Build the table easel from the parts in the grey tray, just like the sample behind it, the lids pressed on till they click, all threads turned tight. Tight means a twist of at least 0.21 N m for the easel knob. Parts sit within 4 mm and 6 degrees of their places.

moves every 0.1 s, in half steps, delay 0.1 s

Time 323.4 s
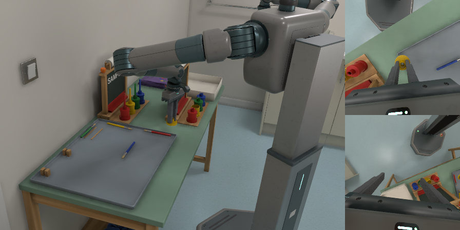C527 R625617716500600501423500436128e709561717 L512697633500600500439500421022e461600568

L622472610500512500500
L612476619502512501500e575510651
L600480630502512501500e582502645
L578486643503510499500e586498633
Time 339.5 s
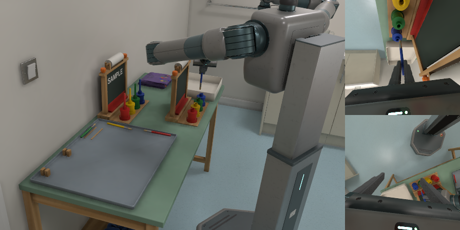C527 R625617716500600501423500436128e709561717 L553664726502568573400499503010e489606619

L510540521
L499534504
L498522499502500501500
L499512497
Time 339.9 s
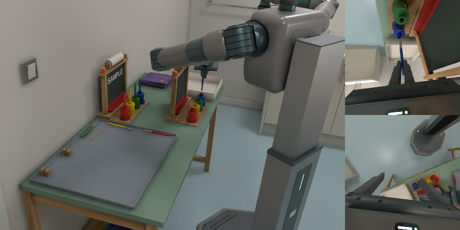C527 R625617716500600501423500436128e709561717 L555669731503564577400500504010e494613620

hold
hold
hold
L499498496
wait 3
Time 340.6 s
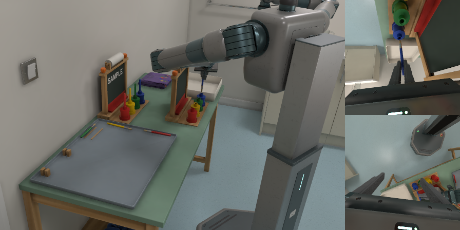C527 R625617716500600500423500436128e709561717 L556671731503564577400500503010e495614619

hold
L499498496
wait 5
L499504497
L499510497
L499516496
L501520496
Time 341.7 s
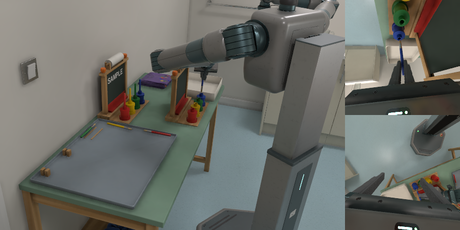C527 R625617716500600501423500436128e709561717 L555671731503564577400500503010e495615619

L501532496
L501546498
L499564497501500498500e519534494
L499572497
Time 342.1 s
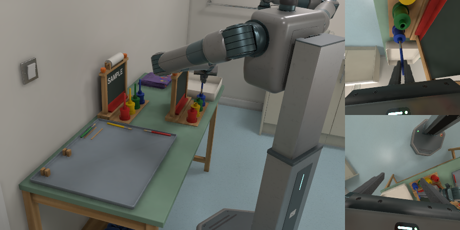C527 R625617716500600501423500436128e709561717 L556677731503564577400500503010e496618618

L499562496
L501546496500500500500
L501530496
L501522496
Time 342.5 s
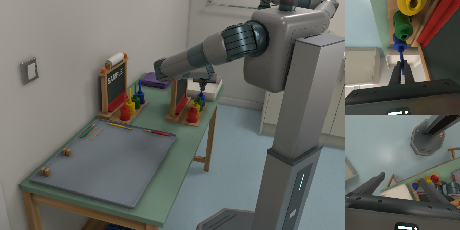C527 R625617716500600501423500436128e709561717 L555688731503564577400501503010e499624616

hold
hold
L499498497
L499498497
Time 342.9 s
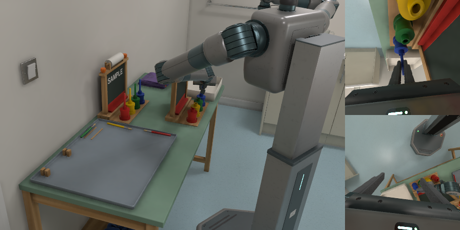C527 R625617716500600501423500436128e709561717 L556691731503564577400501503010e500626616

hold
L499498497500500500517
hold
hold
hold
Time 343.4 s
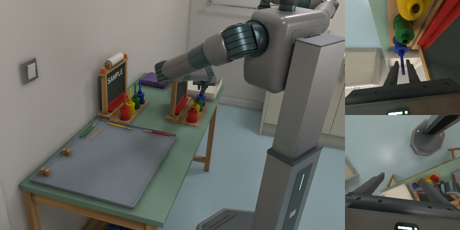C527 R625617716500600500423500436128e709561717 L555691731503564577400501503027e500626616

L499496496
L499486485
L498474470
L495458443498500499500
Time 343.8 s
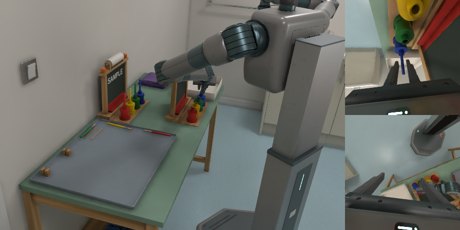C527 R625617716500600500423500436128e709561717 L555690730503564577400501503027e500626616

L491448418496500501500e447474470
L480454391488500504500e435462463
L471470370479502510540e431456460
L458490351472504511540e431450456
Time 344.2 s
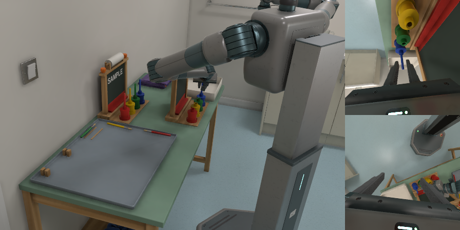C527 R625617716500600500423500436128e709561717 L554683716502567574400500503027e492623610

L452500338465506513540
L448506332463506514533
L447506330461506514500e437444450
L443510330461508514500e441444447
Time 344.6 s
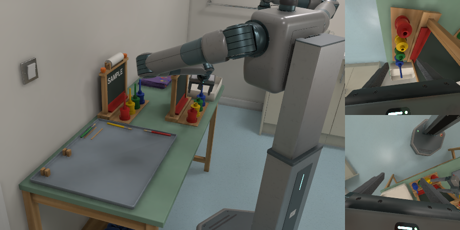C527 R625617716500600500423500436128e709561717 L546682689499580560400493507099e480615602

L433512333459508513500e442442443
L419522343457508512500e444442437
L402530354455508511500e448442432
L384540373457508512500e451444429
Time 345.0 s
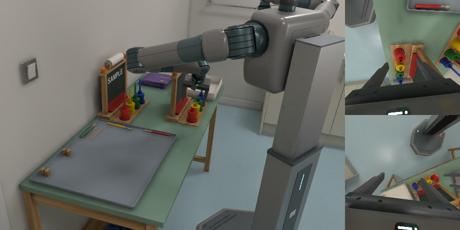C527 R625617716500600500423500436128e709561717 L535685662495591541402489513099e470606591

L371548387458508510500e457444431
L364552400459508508500
L363552408461508509500
L382552421466508507500
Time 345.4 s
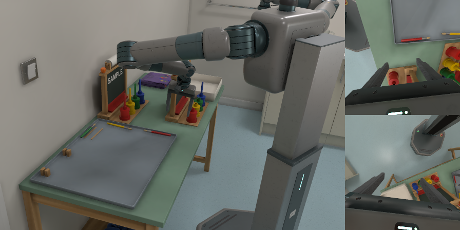C527 R625617716500600501423500436128e709561717 L514693643492598518403488521099e463596579

L404554437473506505500
L440552459482502504500
L470548478
L490532492
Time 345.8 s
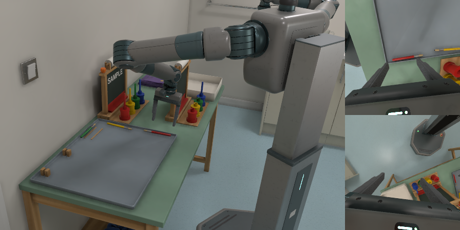C527 R625617716500600501423500436128e709561717 L499702633490599504404489526099e460594572

hold
L501502498
hold
hold
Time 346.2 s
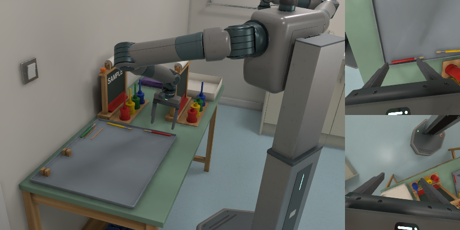C527 R625617716500600501423500436128e710561717 L498705633489599503404489526099e461596572

hold
hold
L500498500
hold
hold
hold
L501500498
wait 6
L499516497500502500500
L499532497e507514511
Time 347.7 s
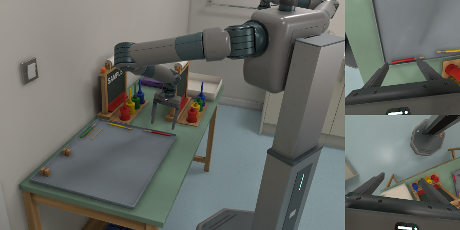C527 R625617716500600501423500436128e709561717 L498705633489599503404488526099e461597572

L499552497501502498500
L499556497
L499552497
L501538498
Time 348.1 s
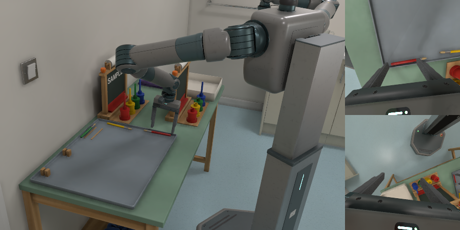C527 R625617716500600501423500436128e709561717 L498713633489599503404489527099e462600573

L501522498
hold
hold
hold
